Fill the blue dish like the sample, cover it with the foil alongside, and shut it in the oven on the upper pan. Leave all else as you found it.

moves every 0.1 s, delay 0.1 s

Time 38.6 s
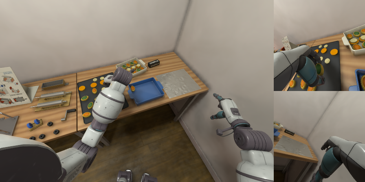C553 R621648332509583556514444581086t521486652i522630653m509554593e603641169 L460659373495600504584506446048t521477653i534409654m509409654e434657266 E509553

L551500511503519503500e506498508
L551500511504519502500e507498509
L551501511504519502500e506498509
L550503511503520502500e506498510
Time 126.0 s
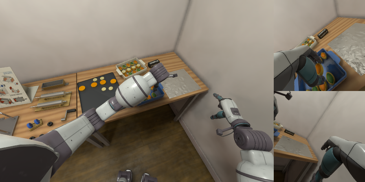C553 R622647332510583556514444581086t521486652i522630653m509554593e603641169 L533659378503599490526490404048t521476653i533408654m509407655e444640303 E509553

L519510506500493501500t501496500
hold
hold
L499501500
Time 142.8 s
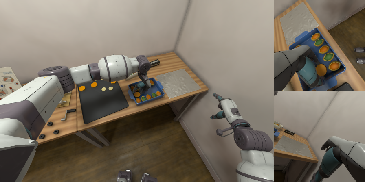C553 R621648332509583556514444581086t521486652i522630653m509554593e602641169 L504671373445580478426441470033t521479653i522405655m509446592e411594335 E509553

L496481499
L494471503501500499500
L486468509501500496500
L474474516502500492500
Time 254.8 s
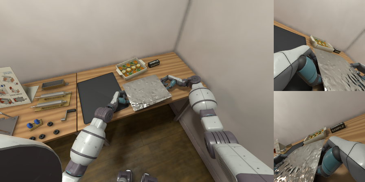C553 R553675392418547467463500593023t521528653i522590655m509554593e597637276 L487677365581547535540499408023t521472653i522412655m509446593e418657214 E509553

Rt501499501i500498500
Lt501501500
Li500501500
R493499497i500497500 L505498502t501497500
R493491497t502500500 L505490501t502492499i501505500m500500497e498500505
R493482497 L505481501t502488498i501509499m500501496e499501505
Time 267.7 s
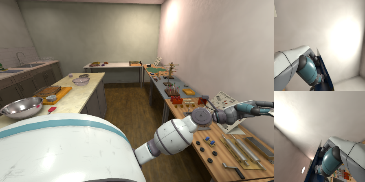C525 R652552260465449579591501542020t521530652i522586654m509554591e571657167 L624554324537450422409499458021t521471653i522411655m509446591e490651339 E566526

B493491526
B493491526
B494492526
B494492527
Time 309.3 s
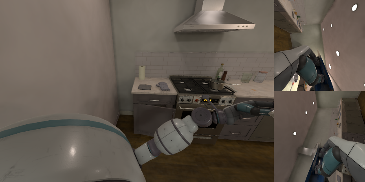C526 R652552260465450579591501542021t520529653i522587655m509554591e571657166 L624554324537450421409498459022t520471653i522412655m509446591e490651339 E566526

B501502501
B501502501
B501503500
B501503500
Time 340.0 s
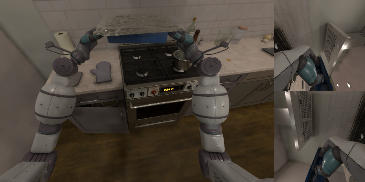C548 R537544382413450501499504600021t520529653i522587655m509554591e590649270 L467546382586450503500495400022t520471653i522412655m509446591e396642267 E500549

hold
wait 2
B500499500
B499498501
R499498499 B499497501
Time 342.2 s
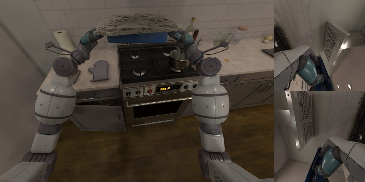C548 R537544382413450501499504600021t520529653i522587655m509554591e590649270 L467546382586449503500495400022t520471653i522412655m509446591e395642267 E500549

B496487504
B496486504
B496486504
R499498499 B496485504
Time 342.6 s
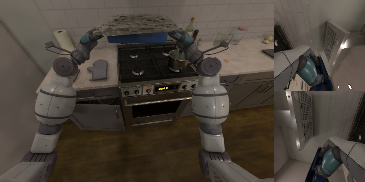C548 R537544382413450501499504600021t520529653i522587655m509554591e590649270 L467546382586449503500495400022t520471653i522412655m509446591e396642267 E500549

B496485504
B496485505
B495484505
B495484505
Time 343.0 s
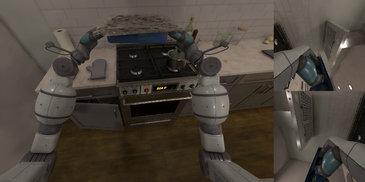C548 R537544382413450501499504600021t520529653i522587655m509554591e590649270 L467546382586450503500495400022t520471653i522412655m509446591e395642267 E500549

B495484504
B496484504
B495483505
B495483505
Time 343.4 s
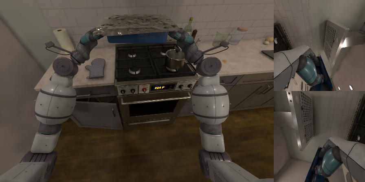C548 R537544382413450501499504600021t520529653i522587655m509554591e590649270 L467546382586449503500495400022t520471653i522412655m509446591e395642267 E500549

B495483505
B495482505
B495482505
B495482505
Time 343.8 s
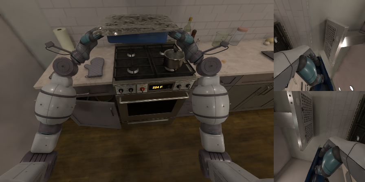C548 R537544382413450501499504600021t520529653i522587655m509554591e590649270 L467546382586449503500495400022t520471653i522412655m509446591e395642267 E500549

B495483505
B495483505
B495483505
B495482505
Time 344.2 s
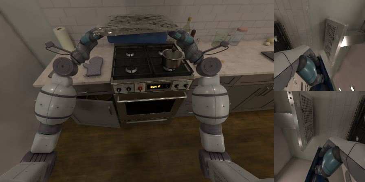C548 R537544382413450501499504600021t520529653i522587655m509554591e590649270 L467546382586449503500495400022t520471653i522412655m509446591e395642267 E500549

B495482505
B495483505
B495483505
B496483505
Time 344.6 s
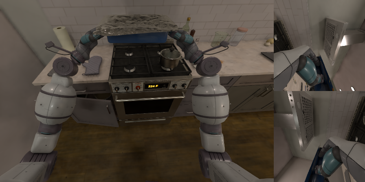C548 R537544382413450501499504600021t520529653i522587655m509554591e589649270 L467546382586450503500495400022t520471653i522412655m509446591e394642267 E500549

B496483505
B495484505
B495484505
B495484505
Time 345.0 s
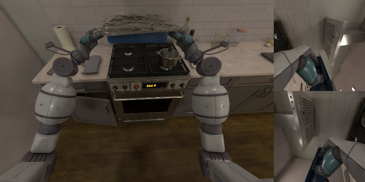C548 R537544382413450501499504600021t520529653i522587655m509554591e590649270 L467546382586450503500495400022t520471653i522412655m509446591e395642267 E500549

B496484504
B496485504
B496485504
B496485504
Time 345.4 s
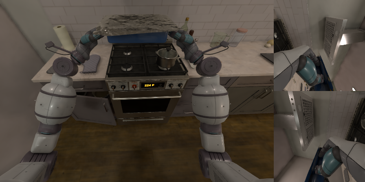C548 R537544382413450501499504600021t520529653i522587655m509554591e590649270 L467546382586450503500495400022t520471653i522412655m509446591e395642267 E500549

B496486504
B496487504
B496487504
B496487504
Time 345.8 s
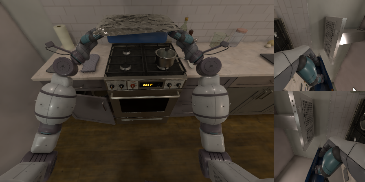C548 R537544382413450501499504600021t520529653i522587655m509554591e590649270 L467546382586450503500495400022t520471653i522412655m509446591e395642267 E500549

B496488504
B497488503
B497489503
B497490503
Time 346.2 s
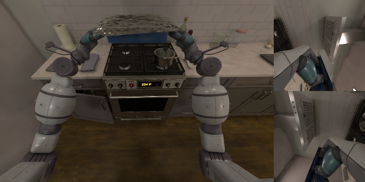C548 R537544382413450501499504600021t520529653i522587655m509554591e590649270 L467546382586449503500495400022t520471653i522412655m509446591e395642267 E500549

B497490503
B498491503
B498491503
B498492502
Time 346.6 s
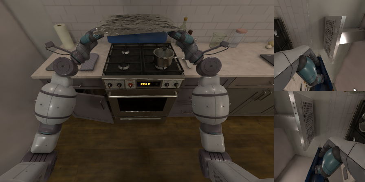C548 R537544382413450501499504600021t520529653i522587655m509554591e590649270 L467546382586449503500495400022t520471653i522412655m509446591e395642267 E500549

B497493502
B498494502
B498494502
B499495501
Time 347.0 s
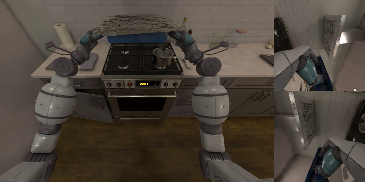C548 R537544382413450501499504600021t520529653i522587655m509554591e590649270 L467546382586449503500495400022t520471653i522412655m509446591e395642267 E500549

B499496501
B499496501
B499497501
B499498501
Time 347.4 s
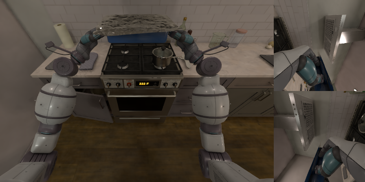C548 R537544382413450501499504600021t520529653i522587655m509554591e590649270 L467546382586449503500495400022t520471653i522412655m509446591e395642267 E500549

B499498500
hold
hold
hold
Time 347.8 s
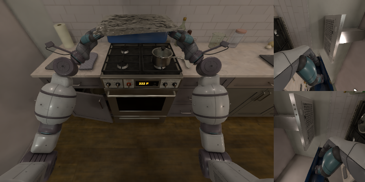C548 R537544382413450501499504600021t520529653i522587655m509554591e590649270 L467546382586449503500495400022t520471653i522412655m509446591e395642267 E500549

hold
hold
hold
hold
R499499499 L502499499
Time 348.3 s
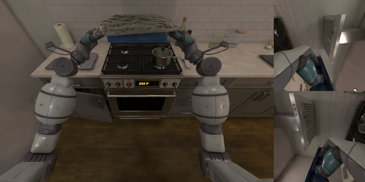C548 R537544382413450501499504600021t520529653i522587655m509554591e591649270 L467546382586449503500495400022t520471653i522412655m509446591e396642267 E500549

R499503500499500500500e504502500 L501503500
R499510501e507507499 L501510500499500500500e498508501
R499516501499500500500e508513500 L501516501e496514501
R499518500e508519502 L501519501e496519503
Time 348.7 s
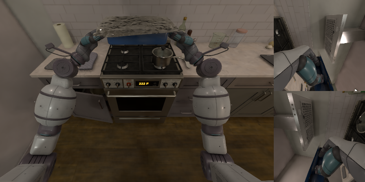C548 R537546380413450501498506600021t520529653i522587655m509554591e593649266 L467548380586450503500494400022t520471653i522412655m509446591e395643263 E500549

R499519500e509522503 L501520500500500500500e496523504
R499522500500501500500e509524502 L501522499e496526503
R499523498e508525501 L501523498e498526502
R499520498e507524503 L501520498e497525504
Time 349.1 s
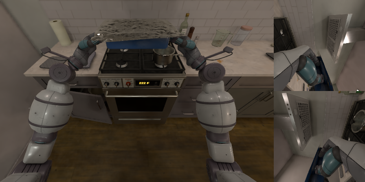C548 R537547373413451502499506600021t520529653i522587655m509554591e596647259 L467548373587450504500493400021t520471653i522412655m509446591e394641256 E500549

R499518498500500501500e507524504 L502518498e496524504
R499515498e507522505 L501516498e496523505
R499516498e506522505 L501517498e496522505
R499515498e505522506 L501515498e497522506
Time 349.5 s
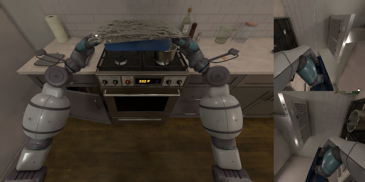C548 R537545367413450502499507600021t520529653i522587655m509554591e599646254 L467547367587450504500493400022t520471653i522412655m509446591e392640251 E500549

R499516498501500500500e505522505 L501516498e497522505
R499517499e505521505 L501517499e497522504
R499517499e505521503 L501517499e498522504
R499516498e505520503 L501517498e498521503
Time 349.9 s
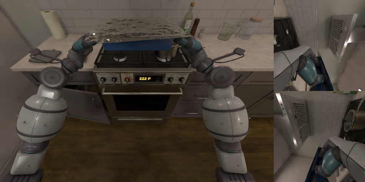C548 R537542363413451502499506600021t520529653i522587655m509554591e601645251 L467544363587450504500493400021t520471653i522412655m509446591e390639249 E500549

R499515498e504520503 L501516498e498521503
R499517498e504520502 L501517498e498520503
R499518499e504520502 L501518499e498521503
R499518499e503520502 L501518499501500499500e499521502
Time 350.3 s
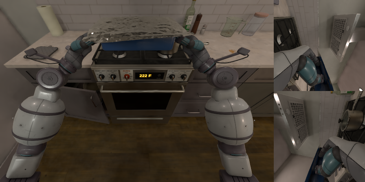C548 R537540359413451502499506600021t520529653i522587655m509554591e603643249 L467542359587450504500493400021t520471653i522412655m509446591e389638247 E500549

R499517499e503519502 L501517499e499520503
R499518499e503519501 L501518499e499520502
R499518499e503519501 L501518499e500520502
R499517499e503519501 L501517499e499520502
